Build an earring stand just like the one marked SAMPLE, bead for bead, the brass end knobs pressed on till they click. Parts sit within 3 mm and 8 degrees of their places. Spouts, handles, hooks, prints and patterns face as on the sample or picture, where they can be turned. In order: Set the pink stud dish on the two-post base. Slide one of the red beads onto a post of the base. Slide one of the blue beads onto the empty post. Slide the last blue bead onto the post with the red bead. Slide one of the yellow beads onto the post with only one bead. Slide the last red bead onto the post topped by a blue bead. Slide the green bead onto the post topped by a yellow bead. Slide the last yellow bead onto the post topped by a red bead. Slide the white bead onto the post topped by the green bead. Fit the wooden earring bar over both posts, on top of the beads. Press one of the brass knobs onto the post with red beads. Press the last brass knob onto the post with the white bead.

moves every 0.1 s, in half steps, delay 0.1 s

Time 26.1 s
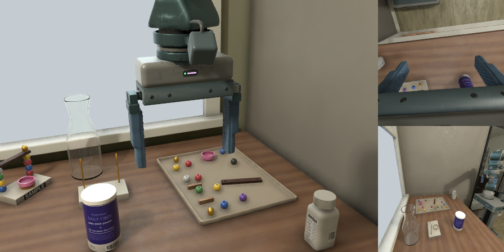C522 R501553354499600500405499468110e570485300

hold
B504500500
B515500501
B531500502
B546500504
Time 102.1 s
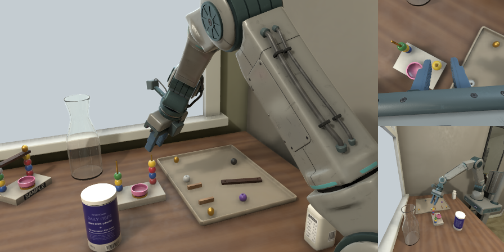C522 R477602474459586531559499581031e523509383

R571560528
R564576523
R554574519
R541558515
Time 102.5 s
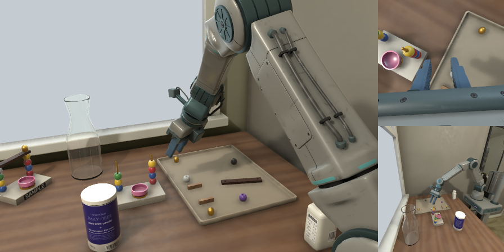C522 R490612480459586530560500580031e529512391

R528540512
R514520504500502500500
hold
R500500500
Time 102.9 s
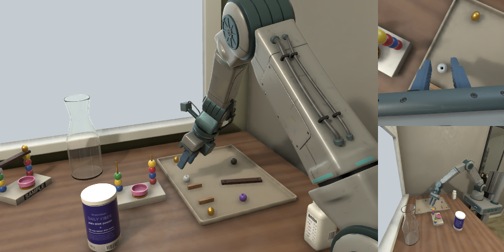C522 R497621482459586531560500580031e532515397

hold
R500502500
R500512500
R498528499
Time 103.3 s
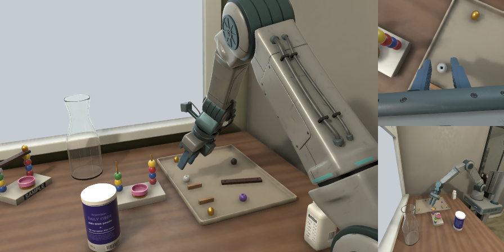C522 R497621482459586531561500580031e532515397

R500542500500498500500
R501546498
R500538500
R498530499
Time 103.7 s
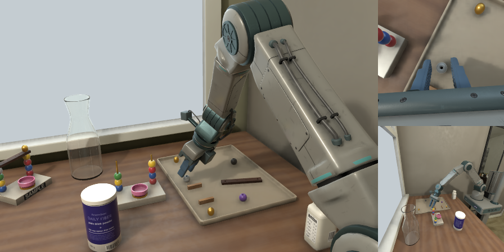C522 R497628482459586531560500580031e532519400

R498516499
hold
hold
hold
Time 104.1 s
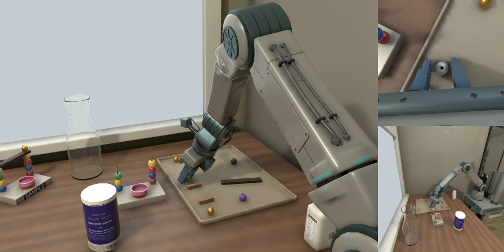C522 R496633482459586531560500580031e532521402

R500500500501500498486
hold
R500500500500500500500
hold
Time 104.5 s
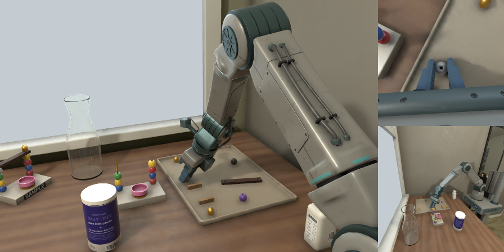C522 R496633482459586531560499580019e532521402

hold
R500500500500500500497
R500496500
R500480500
R500460500
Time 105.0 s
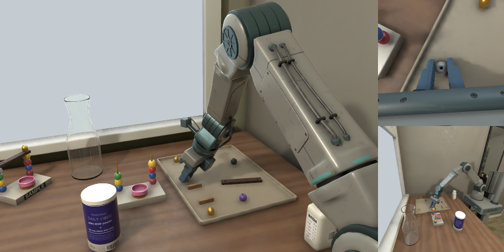C522 R497632482459586531560500580019e532521402

R498434499
R497414501
R486404496
R473406487
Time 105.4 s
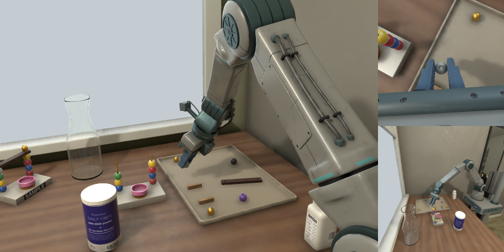C522 R496618482459586531560500580019e532515396

R449422476
R431442466
R414464460
R406478457
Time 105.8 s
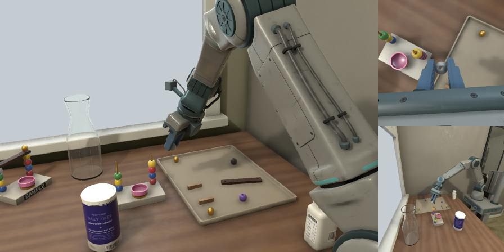C522 R485603476459586531560500580019e528508386

R403492455502498501500
R403500455
R409504456
R420504461
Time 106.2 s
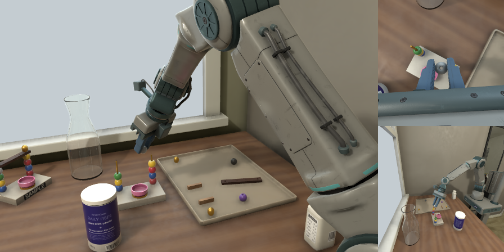C522 R465602467458586531559500581019e520508379

R439502469
R458502480
R478500490
hold
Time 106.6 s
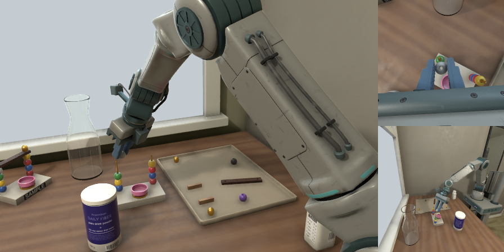C522 R454602461458586531559500581019e514510375

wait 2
R500500500
hold
R492504504
R486508510
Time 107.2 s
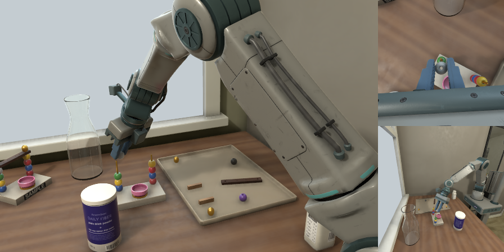C522 R454602461458586531559500581019e513510374

R482510512
R485510512
R490512508501498498500
R498522503
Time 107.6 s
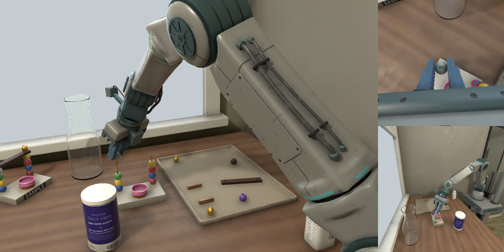C522 R450604463458586531559500581019e511513376

R500534500500500500500
R500540500
R500540500
R503534499
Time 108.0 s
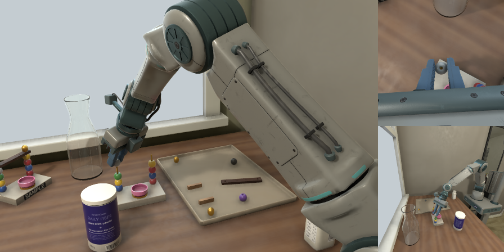C522 R450610464459586531559500581019e509516378

R501520498
hold
hold
R500498500500500500511
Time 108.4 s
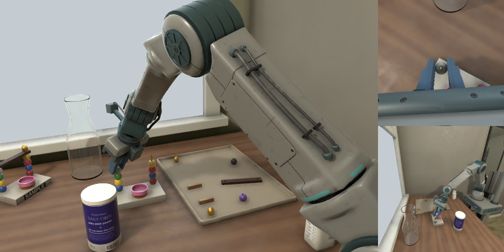C522 R450615464459586531559500581019e509517380

R500494500
R500480500
R502462501
R512444503498496499500
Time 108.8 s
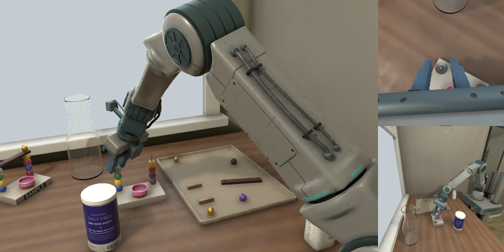C522 R450612464459586531559499581030e509517380

R528440504496492495500
R557452509494488491500
R579472511492482487497e528484512
R597488516490478486500e532490524
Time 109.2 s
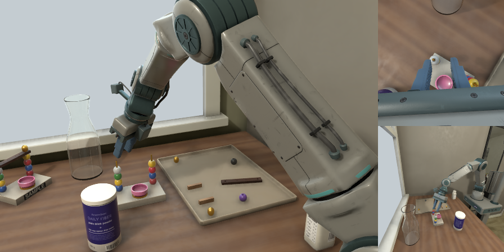C522 R458602465460588526554499584030e513512378

R605498519489476483500
R608504519489474483500
R607506516492474483500
R607516516492474483500
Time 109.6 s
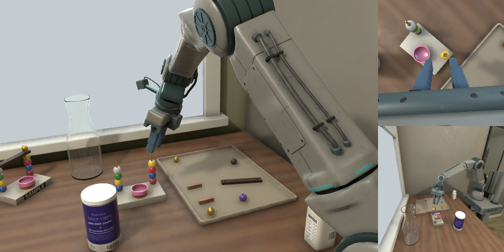C522 R479601469467594514538500593027e520511383

R605526515493474481500
R604538516495476482500
R601540514495476482500
R601540514495476482500
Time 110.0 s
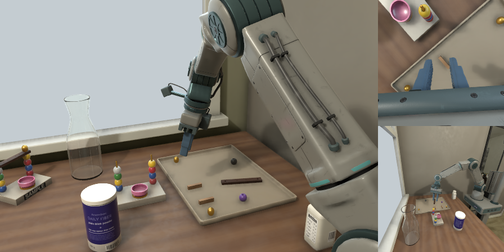C522 R500607472477597505521500598027e526512390

R602542517496476481500
R603542518498476482500
R602540517499476483500
R595536515499478483500
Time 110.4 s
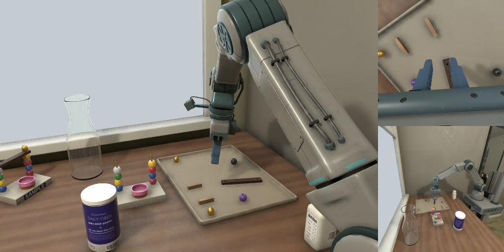C522 R521616476490599500504500600027e530516397

R585532513500480486500
R563526510501484488500
R545518508501490491500
R521508504
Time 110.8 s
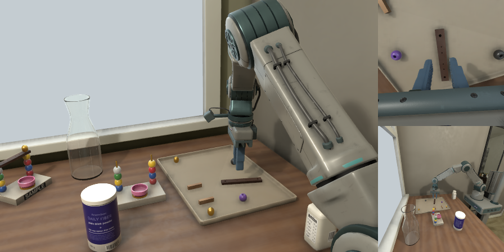C522 R537622478499600500491500600027e533520402

R509502501
R503500499500500500500
R500500500
R499502502
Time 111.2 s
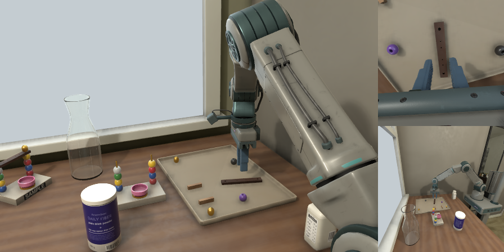C522 R539623479500600500490500599027e534520403

R499514502
R500528500
R498540499
R498544499
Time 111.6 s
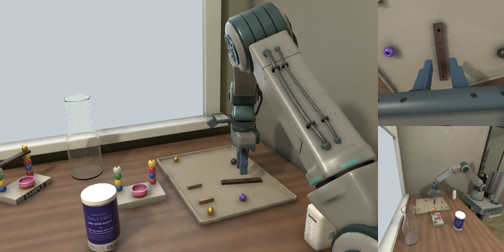C522 R539626479500600500490500599027e533522404

R498540499
R500530500
R500516500
hold
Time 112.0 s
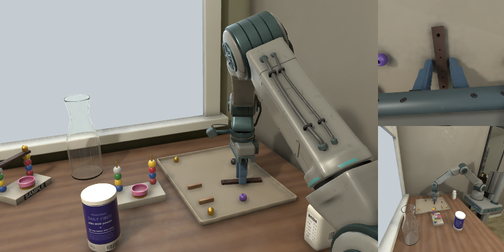C522 R538634479500600500490500599027e533525407

R500500500
hold
R500500500500500500485
hold
hold
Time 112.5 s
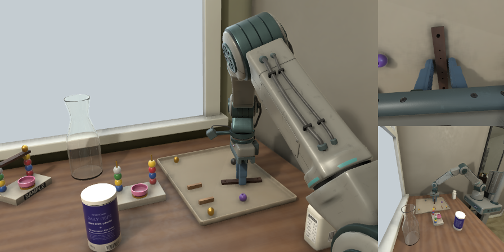C522 R538634479500600500490500599016e533526407

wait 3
R500496500
R500482500
R497462501
R488438499
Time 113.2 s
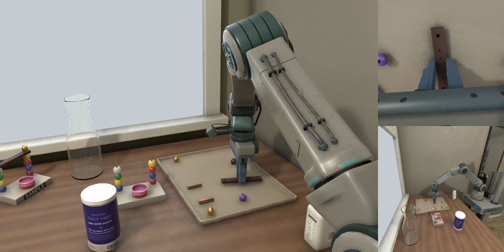C522 R538632479500600500490500599016e533525406

R475424498500498500500
R450426496500494500500
R428438493500492500500
R409452493500492500500
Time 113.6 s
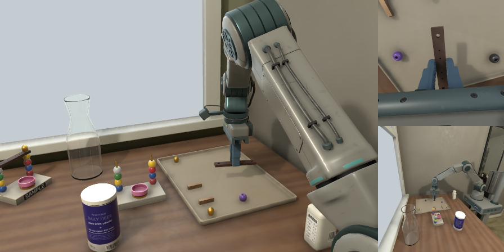C522 R531618478500600500487500599016e532519401

R402458493500490500500
R400462491500490500500
R400464491500490500500
R398466490499490502500
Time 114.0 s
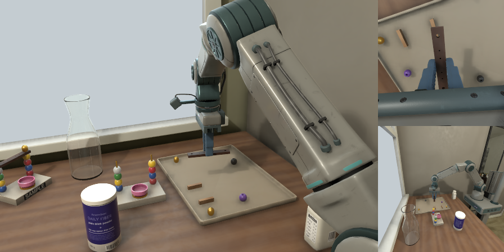C522 R511609476500600500481500598016e525518396

R398472490499490502500
R396480491502490501500
R396490491502490501500
R393498491500490500500
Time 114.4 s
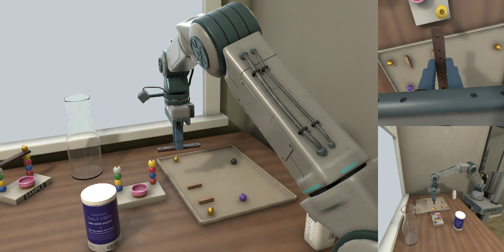C522 R490604474500600500474500597016e518521394

R395502493500490500500
R400504491500490500500
R413502490502490501500
R434500495
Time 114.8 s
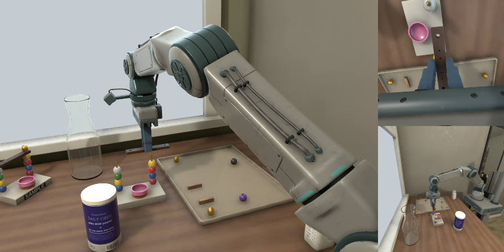C522 R470604472500600500467500594016e510529395

R455500496499496502500
R477500499
R493500500500498500500
hold
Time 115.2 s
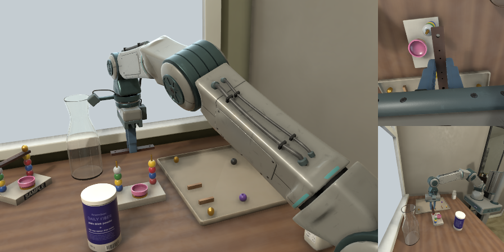C522 R461604471500600500465500594016e507536396

hold
R504504491
R508508481
R508508477
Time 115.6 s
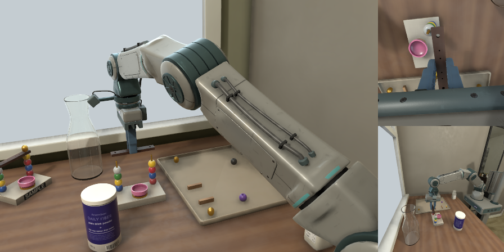C522 R462605470500600500464500593016e507535396

R509506479500498500500e495480478
R506510487
R503512495
R500516500
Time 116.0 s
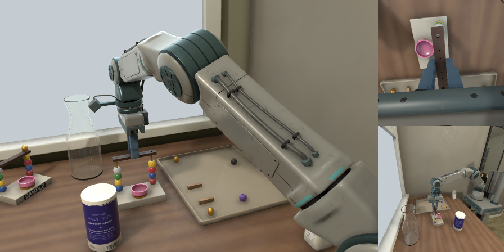C522 R463606467500600500464500593016e506531392

R499520502
R500530500
R500538500
hold
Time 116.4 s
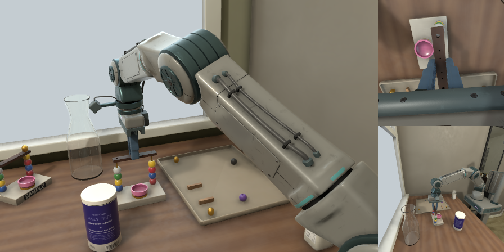C522 R463607467499600501463498593016e506531392

R500538500
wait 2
R500526500
R500514500
R497504501
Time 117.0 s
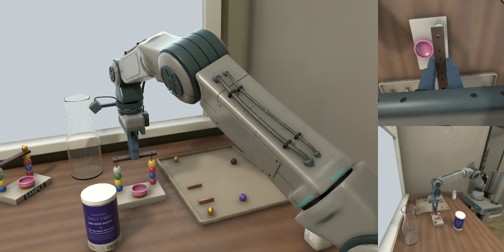C522 R463607467499600501463498593016e506531392

R497496501
R497494501
hold
hold
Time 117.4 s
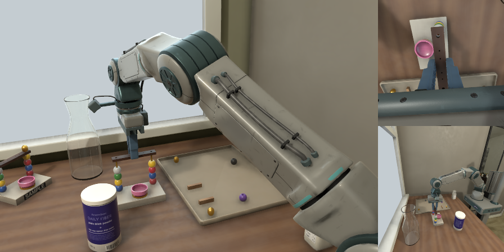C522 R463606467500600500464500593016e506531392

hold
R500506500
R500512500
R500516500
R500518500
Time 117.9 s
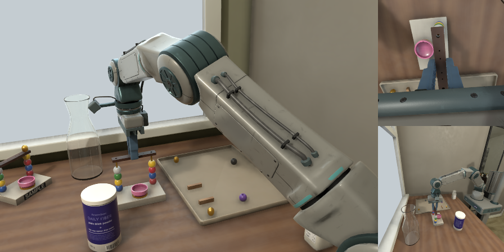C522 R463607467500600500464500593016e506532392

R500518500
R500518500
R500512500
hold
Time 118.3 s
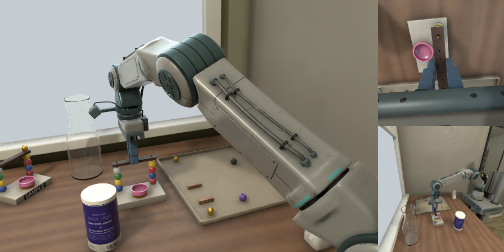C522 R463611467500600500463500593016e505533392

hold
hold
R500498500500500500511
R502494501
R502478501
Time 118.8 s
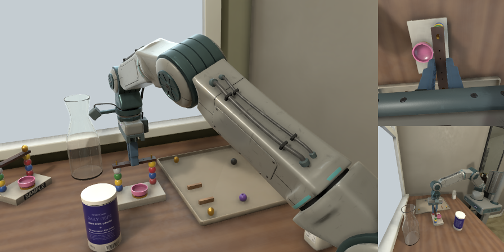C522 R463612467500600500463500593022e505533392

R504462505499504502500
R507456512499510504500
R511460519498514506500
R516474530496522509500
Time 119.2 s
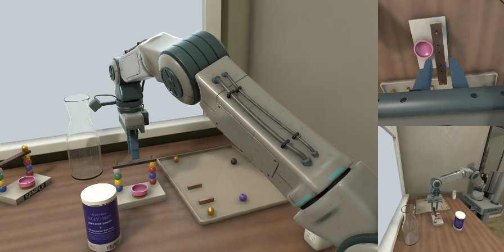C522 R463605468499600500466500594027e507531393

R521488538497528512500
R525498545497532515500
R524498547499534516500
R526502548499536516500
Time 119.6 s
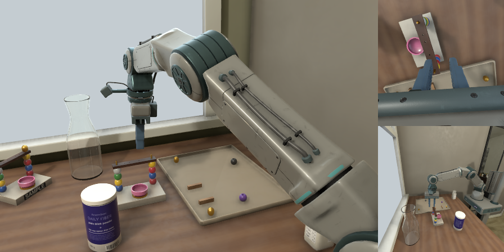C522 R467602475491600499484500599027e511532398

R526506548499536516500
R526512548502534516500
R524518547502534516500
R525524545503534517500
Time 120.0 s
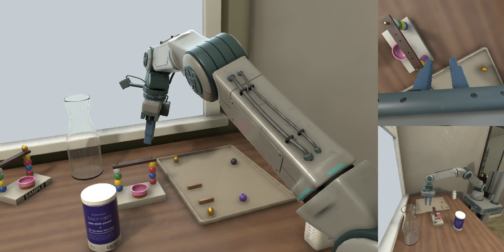C522 R472603485480598502509500600027e516534403

R527530546504534515500
R527532547506534516500
R526532548507536514500
R526532548507536514500
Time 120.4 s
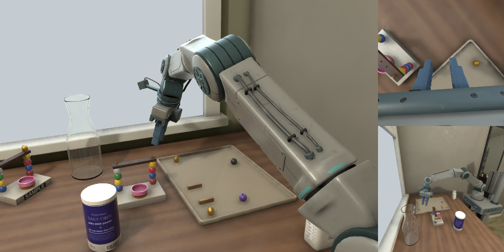C522 R477608494470595510532500595027e520535406

R527532547507534514500
R527532549508534513500
R528530548508534513500
R525528545509532511500
